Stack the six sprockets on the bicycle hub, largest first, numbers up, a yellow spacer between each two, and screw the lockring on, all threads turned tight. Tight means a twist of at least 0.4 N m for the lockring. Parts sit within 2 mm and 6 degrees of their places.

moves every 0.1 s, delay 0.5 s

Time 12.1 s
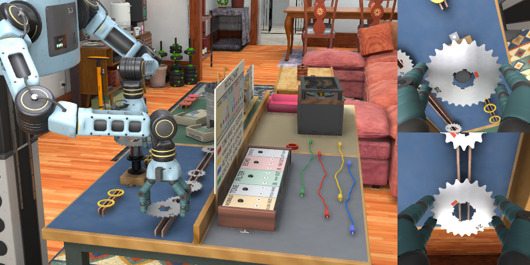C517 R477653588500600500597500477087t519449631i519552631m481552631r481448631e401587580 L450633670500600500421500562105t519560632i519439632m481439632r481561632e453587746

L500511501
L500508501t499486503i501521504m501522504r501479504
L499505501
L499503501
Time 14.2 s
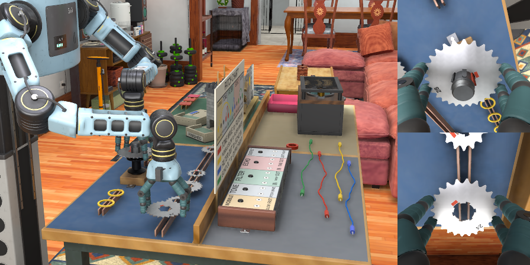C517 R477653588500600500597500477087t519449631i519552631m481552631r481448632e401587580 L450642669500600500422500563105t519560632i519439632m481439632r481561632e451589746

Ri501478501m501477501r501521501 Lt500493502i500511503m500512503r500490503
Ri501478501m501477501r501521501 Lt500499500i500499500m500499500r500500501
Ri502478501m502477501r502521501 L499500501t500502500i500498500m500498500r500502500
Ri502478501m502477501r502521501 L499499501t500503500i500498500m500498500
Ri502478501m502477501r502521501 L499491501r500501500
Ri502477500m502477500r502521500 L499478501500499500500
Ri502477500m502477500r502521500 L500466505500498499500t500501500e507492502
Ri502478501m502477501r502521501 L502459514500496500500t500501500i500499500m500499500r500501500e507490509
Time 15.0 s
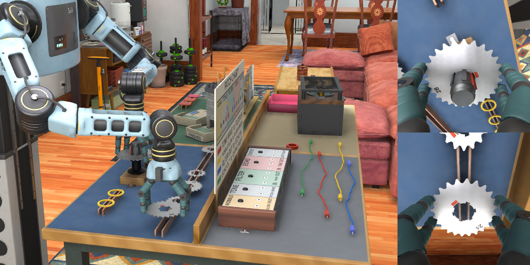C517 R477653588500600500597500477087t519449631i519552631m481552632r481448632e401587580 L450644669500600500422500563109t519562631i519437632m481436631r481563632e451589746

Ri502478501m502478501r502521501 L505465529500494500500t500501500r500502500e504490525
Ri502478501m502478501r502521501 L509479547500492500500t500501500m500499500r500502500e499489544
Ri502478501m502477501r502521501 L511493562500490500500i500499500r500501499e491487559
Ri502478501m502477501r502521501 L512502571501489500500
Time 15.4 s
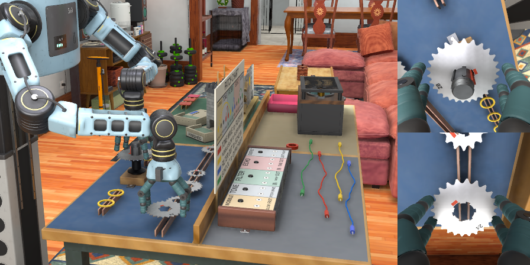C517 R477653588500600500597500477087t519449631i519552631m481552631r481448632e401587580 L450638670500600500422500563112t519564632i519436632m481436631r481564632e452588746

Ri502477500m502477500r502521500 L513508573501489500500
Ri502477500m502477500r502521500 L513512573501489500500r500501500
Ri502478501m502477501r502521501 L513517572501489500500r500501500
Ri502478501m502478501r502521501 L513521570501489500500
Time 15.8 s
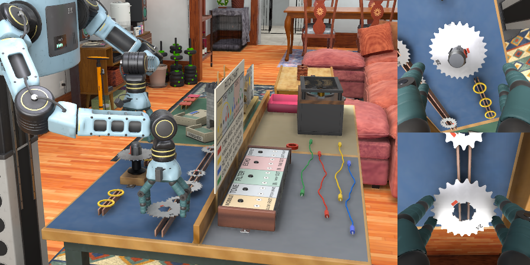C517 R477653588500600500597500477087t519449631i519552631m481552632r481448632e401587580 L452629681500600499417501556112t519566631i519434632m481434631r481565632e452585758

Ri502478501m502478501r502521501 L513525569501489500500
Ri502478501m502477501r502521501 L512527569500489500500
Ri502478501m502477501r502521501 L513527568500489500500
Ri502477500m502477500r502521500 L513528568500489500500
